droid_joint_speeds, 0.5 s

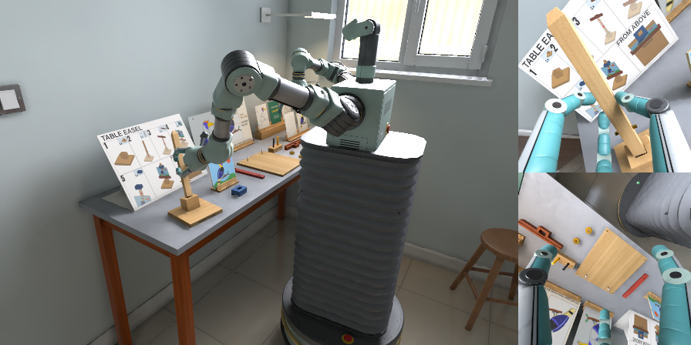R joints 100 55 -75 126 -120 132 115, 375 -253 1044, 0 0 -100, 0 100 0, 142, tips 0 -82 147, 71 41 147, -71 41 147. L joints -46 131 -5 118 -33 -47 -106, 560 381 946, 87 -21 -45, -30 -94 -15, 30, tips 0 25 146, 19 -12 146, -17 -11 145. Torso joints 329. Base. Camera -232 1272 1405, 43 -82 -39, -88 -47 1

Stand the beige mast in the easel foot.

[0.00, 0.00, 0.00, 0.00, 0.00, 0.00, 0.00, 0.00, 0.000, 0.000, 0.000, 0.000, 0.000, 0.000, 0.000, 0.000, 0.000, -0.15, -0.56, 0.15, -0.02, -0.41, -0.33, 0.20, 0.91, 0.000, 0.000, 0.000, 0.000, 0.000, 0.000, 0.000, 0.000, 0.000, 0.000, 0.000, 0.000, 0.000]
